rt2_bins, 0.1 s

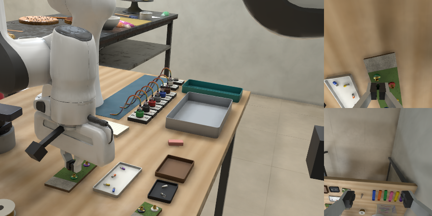R 694 -360 241, 0 0 -100, 0 -100 0, 80. L 251 -65 39, -1 -4 -100, -95 32 0, 4. Camera 575 -658 444, -21 90 -37, 97 25 7

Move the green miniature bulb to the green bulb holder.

0 128 128 128 128 128 128 0 128 128 128 128 128 128 243
